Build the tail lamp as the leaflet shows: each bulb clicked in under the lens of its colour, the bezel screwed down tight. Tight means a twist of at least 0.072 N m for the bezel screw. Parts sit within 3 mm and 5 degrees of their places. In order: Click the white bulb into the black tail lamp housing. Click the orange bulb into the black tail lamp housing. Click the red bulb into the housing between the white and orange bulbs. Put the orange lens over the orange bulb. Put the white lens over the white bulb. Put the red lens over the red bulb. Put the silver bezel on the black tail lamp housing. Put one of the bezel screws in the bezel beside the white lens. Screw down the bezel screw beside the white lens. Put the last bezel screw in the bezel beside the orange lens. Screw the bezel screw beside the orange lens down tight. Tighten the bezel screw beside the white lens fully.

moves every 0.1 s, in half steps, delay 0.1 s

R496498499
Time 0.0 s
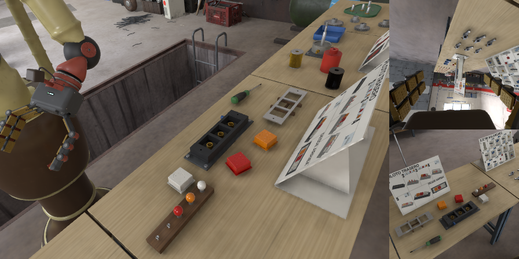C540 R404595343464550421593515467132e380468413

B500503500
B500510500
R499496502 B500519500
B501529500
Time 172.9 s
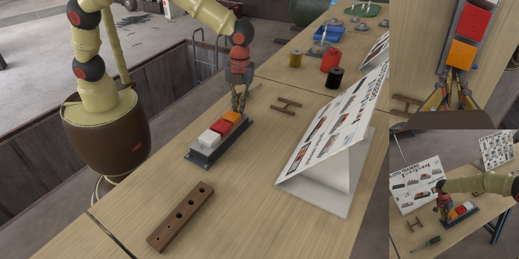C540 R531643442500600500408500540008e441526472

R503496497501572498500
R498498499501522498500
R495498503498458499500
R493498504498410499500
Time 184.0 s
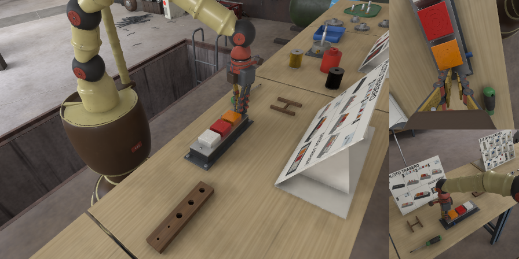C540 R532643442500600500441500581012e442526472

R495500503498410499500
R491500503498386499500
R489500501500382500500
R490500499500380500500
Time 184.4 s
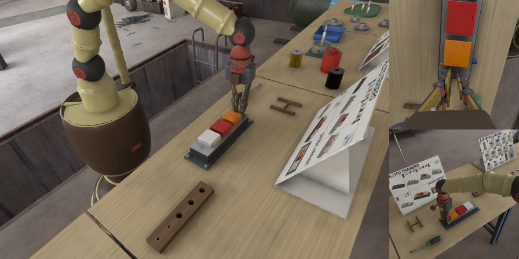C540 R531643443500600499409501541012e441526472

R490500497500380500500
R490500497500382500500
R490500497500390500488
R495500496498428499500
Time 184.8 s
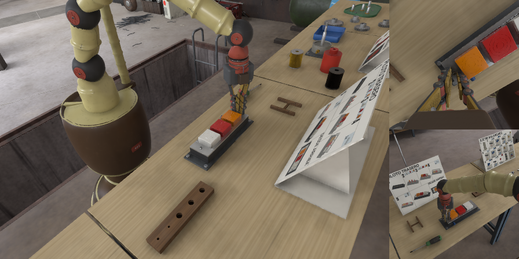C540 R530643443500600500409500460012e440525472

R496500499
R498500499500496500500
R496498499500500500500
hold
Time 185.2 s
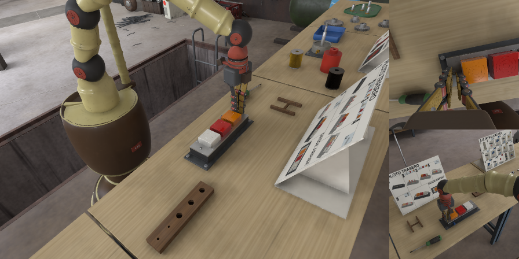C540 R530643442500600499426500433008e440525472

R496498499500504500500
R498498499500524500500
R498498499500546500500
R500498500500558500500
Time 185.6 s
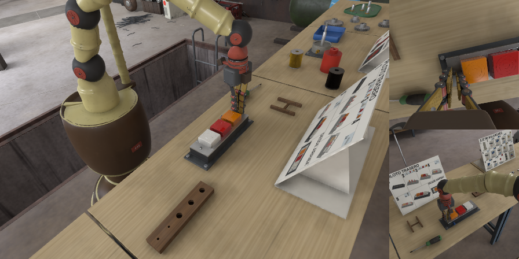C540 R530643442500600500423500437007e440525472

R500498500500560500500
R500498500500562500500
R500498500501562498500
R501498498501562498500
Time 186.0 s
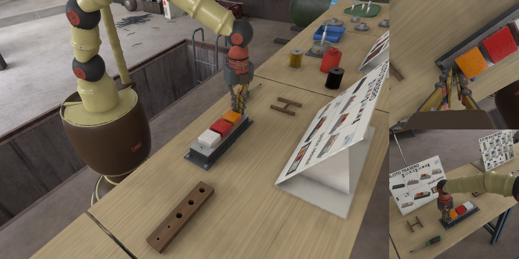C540 R530643443500600500404500473007e440526472

R501498498501560498500
R501498498500560500500
R502498499500562500500
R502498499500562500500
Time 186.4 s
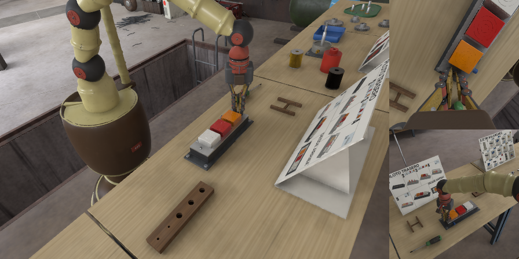C540 R531643443500600500401500514007e441526472

R502498499501560498500
R501498496499560498500
R501498496499562498500
R501498496500562500500
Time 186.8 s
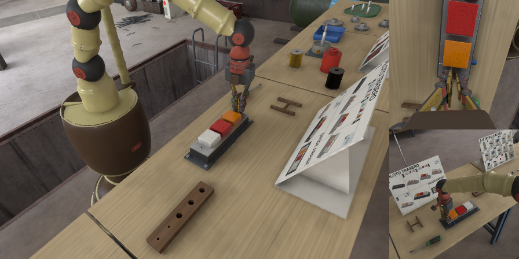C540 R531643443500600500415500553007e441526472

R501498496500558500514
R501498496500538500505
hold
hold
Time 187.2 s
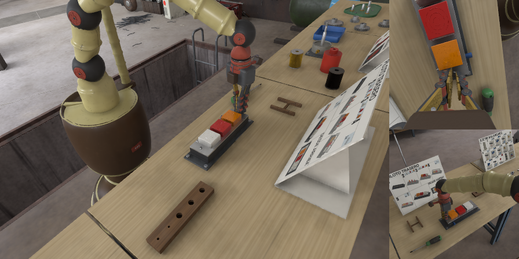C540 R532643442500600500440500580007e442526472

hold
hold
hold
hold
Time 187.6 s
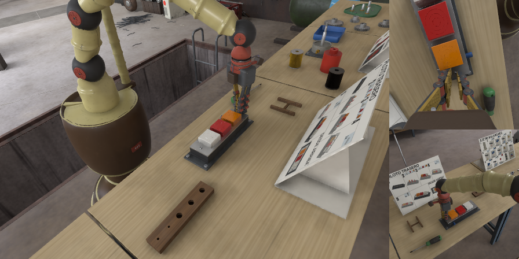C540 R532643442500600500440500580012e442526472

hold
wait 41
R498500501501494498500
R497500503499454498500
R495500503498412499500
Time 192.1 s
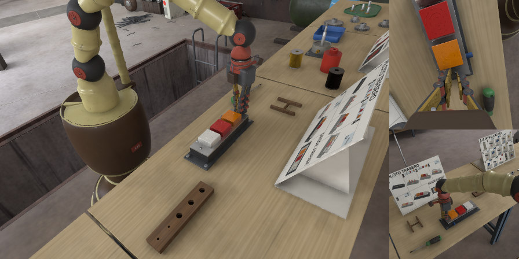C540 R532643442501600500437500578012e441526472

R491500503498388499500
R491500502500382500500
R490500499500382500500
R490500497499382502500
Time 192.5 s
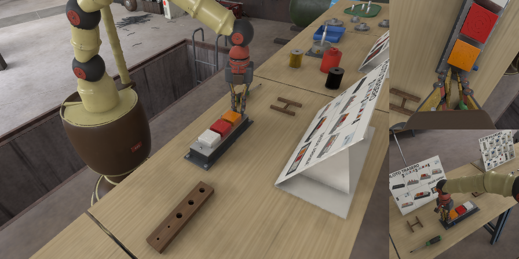C540 R531643443501600500401501511012e440526472

R490500497498382499500
R492500498498388499488
R494500498500428500500
R497500497500470500500
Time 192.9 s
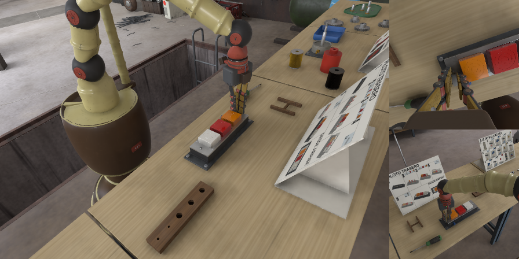C540 R529643442501600499423500437012e440525472

hold
hold
hold
hold
hold
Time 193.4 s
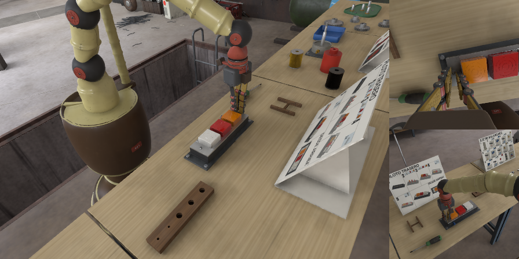C540 R529643442500600500426500432012e440525472

hold
hold
hold
hold
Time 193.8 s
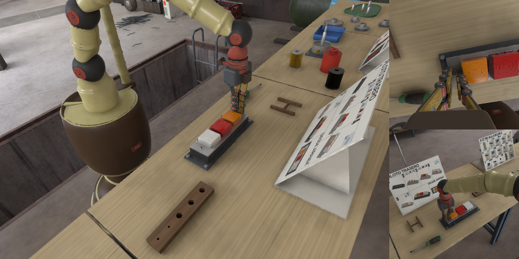C540 R530643442501600500427500432008e440525472

hold
hold
R498498499500526500500
R500498500500548500500
R500498500500560500500
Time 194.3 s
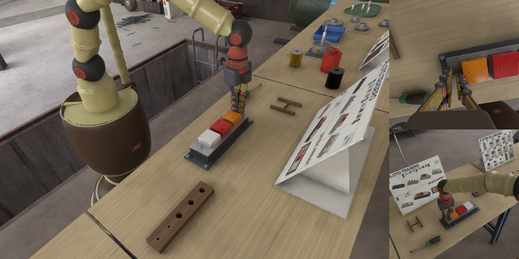C540 R530643442500600500423500436007e440525472

R500498500500562500500
R500498500500562500500
R501498498498560499500
R501498498499560498500
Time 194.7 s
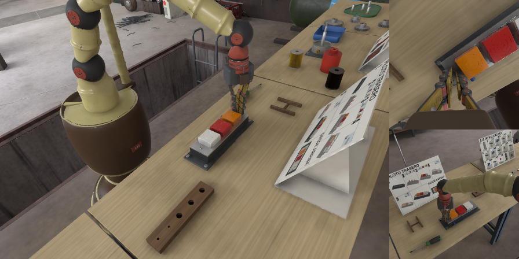C540 R530643443500600500404500473007e440526472

R501498498501562498500
R501498498501562498500
R502498499500562500500
R502498499500560500500
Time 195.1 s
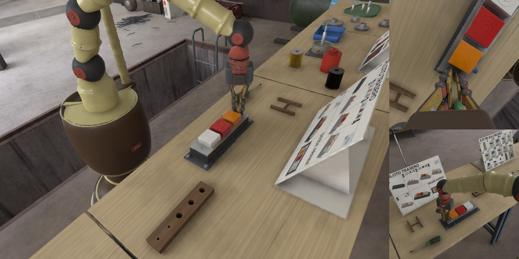C540 R531643443500600500401500514007e441526472

R502498499500560500500
R503498497501562498500
R501498496499562498500
R501498496499562498500
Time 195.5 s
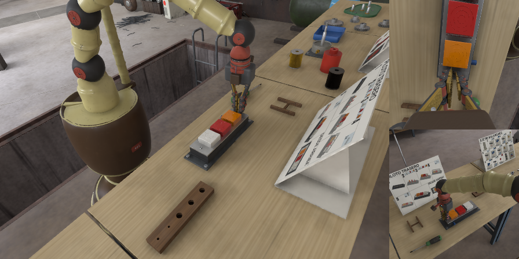C540 R531643443500600500415500553007e441526472

R501498496501556498514
R501498496501538498505
hold
hold
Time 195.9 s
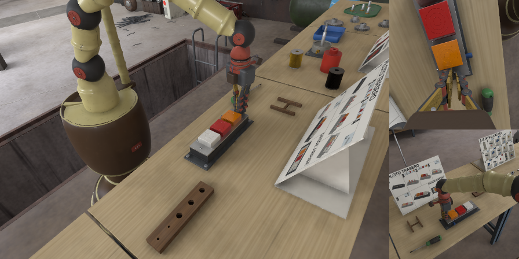C540 R531643442500600500439500579007e441526472

hold
hold
R498500501500494500500
R497500503500456500500
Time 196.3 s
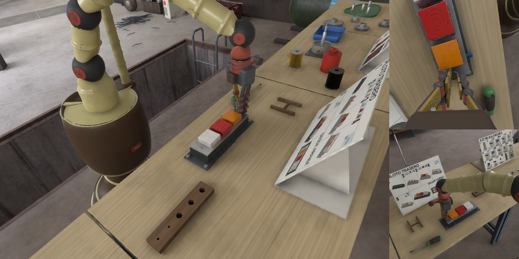C540 R532643442501600500440501580012e441526472

R495500503498412499500
R491500503498388499500
R489500501500382500500
R490500499500382500500
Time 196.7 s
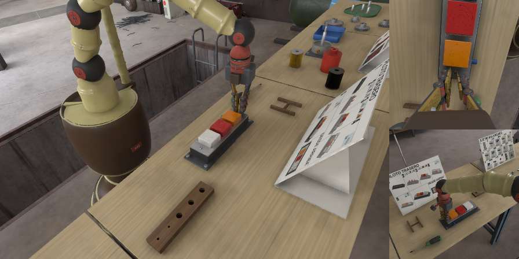C540 R531643443501600499409501541012e441526472

R490500497500382500500
R490500497498382499500
R493500496498388499488
R495500496498426499500
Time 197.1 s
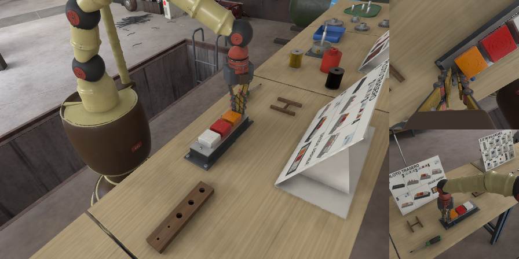C540 R530643442500600500408500460012e440525472

R497500497500470500500
hold
R498500499
hold
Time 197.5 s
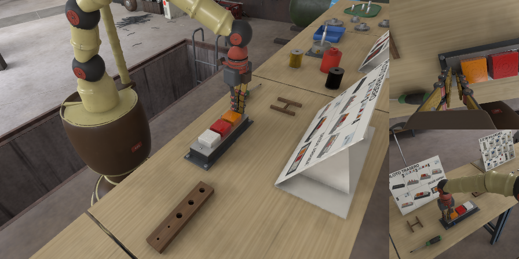C540 R529643442500600500426500432010e440525472

hold
hold
hold
hold
R498498499500524500500
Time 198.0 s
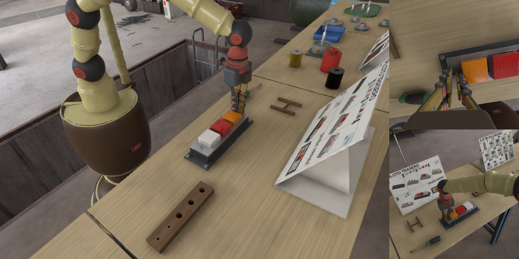C540 R530643442501600500426500432007e440525472

R498498499500548500500
R500498500500560500500
R500498500500562500500
R500498500500562500500
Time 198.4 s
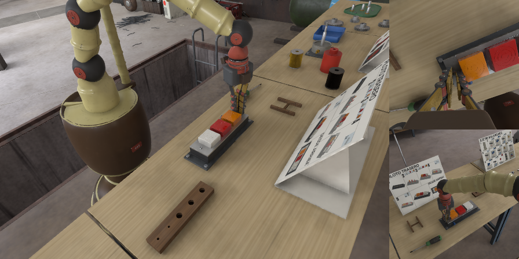C540 R530643443500600500412500453007e440525472

R500498500501560498500
R500498500501560498500
R501498498500562500500
R502498499500562500500
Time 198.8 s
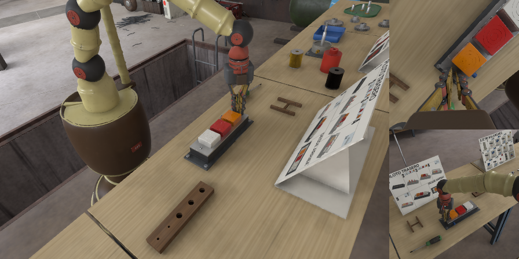C540 R530643443501600500400501493007e440526472

R502498499500560500500
R502498499499560498500
R502498499499562498500
R503498497501562498500
